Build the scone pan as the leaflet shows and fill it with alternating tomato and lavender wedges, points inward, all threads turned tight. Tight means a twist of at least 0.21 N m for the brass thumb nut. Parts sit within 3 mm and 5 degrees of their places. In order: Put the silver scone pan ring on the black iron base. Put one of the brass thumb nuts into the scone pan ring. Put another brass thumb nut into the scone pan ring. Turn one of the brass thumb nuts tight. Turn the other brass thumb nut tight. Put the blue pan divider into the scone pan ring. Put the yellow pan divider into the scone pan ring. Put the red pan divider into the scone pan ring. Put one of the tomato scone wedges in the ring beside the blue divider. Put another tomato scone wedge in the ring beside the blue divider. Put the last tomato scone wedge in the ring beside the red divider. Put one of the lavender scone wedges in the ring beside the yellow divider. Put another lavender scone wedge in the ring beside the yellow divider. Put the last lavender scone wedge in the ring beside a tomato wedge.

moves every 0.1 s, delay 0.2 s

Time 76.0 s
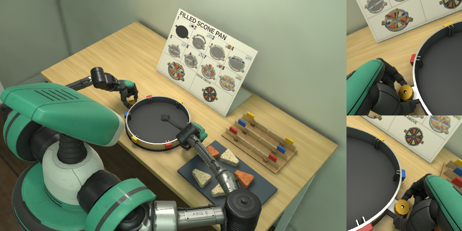C548 R517777466479597510549501587018t515524624i515570626m506544564r491540557l478540552e547720362 L460777517521597488453500412017t517476625i515430625m506457566r490460559l478460553e357753481

R501499501501477501500r500500502 L501500498500477501500t499501500i500501501m500500504r500500502l500500502
Rm500500504l500500502 L500500499500491501500i500500501m500500506r500501503l500500503
Rm500500505r500500502l501499503 L499500499t498501500m500500503r500500502l500500503
R499499500m500500505r499500502 Lm500500502r500500502l500500503
Rm500500502l500499502 Lm500500502r500500502
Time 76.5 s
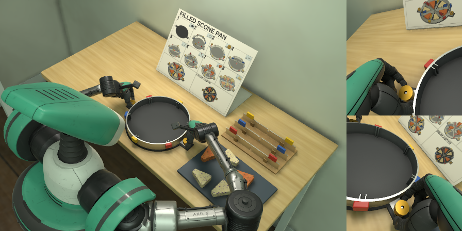C548 R517777467476597502508500600018t516523624i515570626m506543570r491540561l479539555e547718360 L460777518524597499494500400018t516477625i515429626m506457570r490460562l478460556e366760483

Rm500501502r500500502l500500502
Rt500504500i500496499r500501504l500500503 L500500500500501500500t500498500i500502500m500499503r500500503l501501502
R500500500500502500500t500508499i501490498r500501503l500501502 L500500500500503500500t500490498i501510498m500499502r500499501l501501501
R500500499500511500500t500501500i500497500 L500500500500511500500t500497500i500503500m500499502r500499502l501501501
R499500498500525500500t500502500i500497500e500502497 L500500501500525500500t501494499i501506499
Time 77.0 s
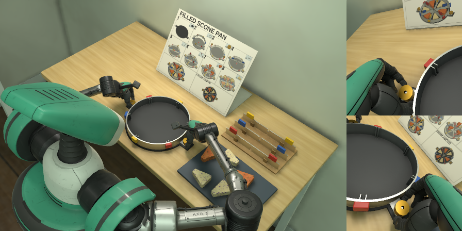C548 R517777467476597502509500600016t516525624i515569625m507544573r490540565l479539559e547718360 L460777517524597498493500400018t515476625i515430626m506457573r490460565l479461559e366760483

R499500498500535499500t501514497i501486496m500500498r500500498l500500498 L500500501500535500500t501485496i502515496m500500498r500500498l500499498
R499500498500542499500t502525492i503474491m500500497r500500497 L500500501500542500500t501477492i503523492m500500497l500500497
R499499498500548499500i504474490m500500497l501500497 L500500501499548499500t500481494i503521493m500500497r500500497
R499499499500552499500t502517494i504480493m500500497r500500497e494505537 L501499502499551499500t499483495i503519494m500500497r500500497l501500498
R499499499500553499500t501514496i503483495m500500497r500500497l501501498 L501499502500552499500t499484496i503518495m500500497l501499498
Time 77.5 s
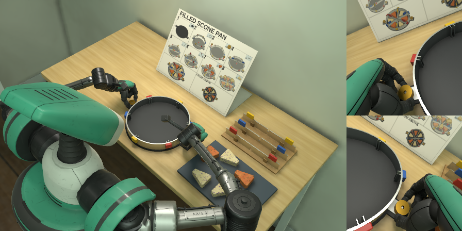C548 R517777467481597514561501579012t515529624i515567625m507544571r490541564l478539558e547719361 L460778517518597485439499420011t517471624i515433625m506456572r491460564l479461557e357751483

R498498499500547499500t501513496i501486496m500500497l501501498 L502498502500547498500t499485496i503517495m500500497r499500497l501499498
R499498500500528499500t501514496m500500497r500500497l500500498e490503529 L502498501500529498500t498487496i502515496m500500497r499500497l500500498
R499499499499510500500t502514496m500500497l500500498 L501498500500511499500t498488497i502512497m500500497l500500498
Rt503513496i502487496m500500497r500501497l500500498 Lt497489497i501510498m500500497r500499497l500500498
R500499499t503513497m500500497l500501498 Lt497490498i501508498m500500497l500499498
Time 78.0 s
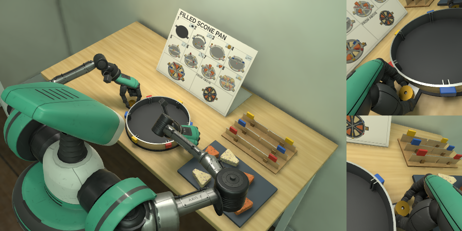C548 R517777467496597524599500517013t514527624i515566625m507544566r490540559l479540554e542722381 L461778518504597476402500482013t517473624i515434625m507456566r490460559l479460554e362748488

Rt501509498i501491498m500500499r500500499l500500499 L500499500500499500500t499494499i501506499m500500499
R500498499500498500500t500503500i500498500m500500501r500499501l500500501 L499499500500498500500t500498500i500502500m500500501r500501501l500500501
R500499499500491500500t499500500i500501500m500500502 L499499500500491500500t501500500i500499500m500500502
R501499500500472500500t500499500i500501500 L499500499500472501500t500501500e483496491
R502500500500454500500t500498500i500502500 L498500498500455501500t500502499i500498499e486515481
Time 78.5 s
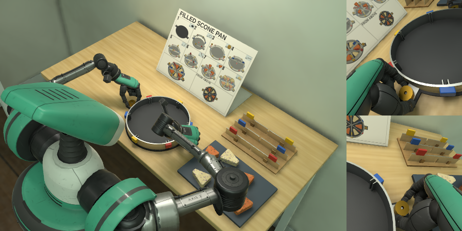C548 R517777467495597524598500519014t515526624i515567626m507544565r490540558l478540553e542722381 L461777518505597476402500479014t516474625i515433626m507456565r490460558l478460553e362748488

R502500500500447501500 L498500497500447500500i500498500e495525480
R502500500500446501500e507489462 L498500498501446500500t500502500i500498500
R501499501501451501500r500500501 L499499499501451500500
R501498502501458502500e502491486 L500499499501458500500
R501499502501463502500m500500501 L500500498500463501500m500500504r500500502l500500502e528516505
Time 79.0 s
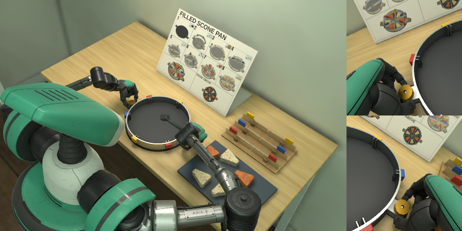C548 R517777466479597509544501590018t515524624i515570626m507544566r490540559l478540554e547717361 L460777518522597490458500409019t516477624i515430625m507456566r490460559l478460553e359756481

R501499502502475501500 L500499498500475501500m500500506
L500499499t499500500m500500506r500499505
Rm500500503r500500502l501499502 L500500499500498501500m500501503r500500504l500500502
R499499500500500500500t500499500m500499505l501498503 Lm500500502r500499503
Rm500500502 Lm500500502r500500502l500500502
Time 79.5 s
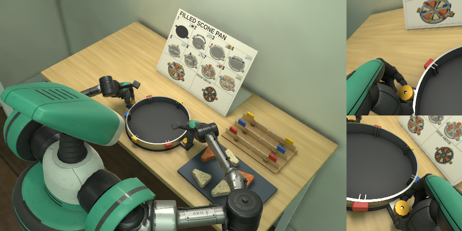C548 R517777467476597502508500600018t515524624i515570626m507544567r491540560l479540554e547716360 L460777517524597498494500400019t515477625i515429625m507457572r490460563l478460555e367761482

Rt500501500i500497500m499500505r499500505l500500504 Lt500497500i500502500r500500502l501501503
R500500499500501500500t500503500i500496499 L500500500500502500500t500496499i500503499
R500499499500504500500t501514497i502486496m500500502r500500502l500501501 L499500500500504500500t501484496i502515496m500499499r500500499l501500500
R500500499500516500500t500503500i500499500m500500501r500500501l500500501e500502498 L499500501500516500500t500497500i500503500m500499500r500500501l500500501
R499500498500529500500t501508498i501490498m500500499r500500499l500500499 L500500501500529500500t500489498i501510498m500500499r500500499l500500499
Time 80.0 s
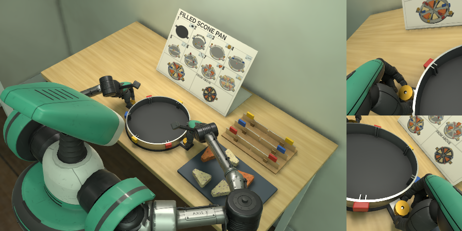C548 R517777467476597502509500600015t515526624i515568625m506543573r490540565l479539559e547716360 L460777518524597498492500400015t515474624i515432625m507457574r490460566l479461559e367761482

R499499498500537500500t502518495i502481494m500500497r500501498l500500498 L500500501500537500500t502476492i504523492m500500497r500500498l500500498
R499500498500543499500t503525492i504472490r500500497 L501500501499543500500t502468487i505531487r500500497
R499500499500549499500t503521493i504475491m500500497r500500497l501501497 L501500502499549499500t502474490i504527490m500500497r500500497l501499497
R498499499500553499500t502520493i504477492m500500497r500500497e492506542 L502500502499553498500t502476492i502525491m500500497r500500497
R498499499499554499500t502518494i503480493m500500497r500500497l501501498 L503499502500554498500t502479493i501523492m500500497r500500497l501499498e518500514
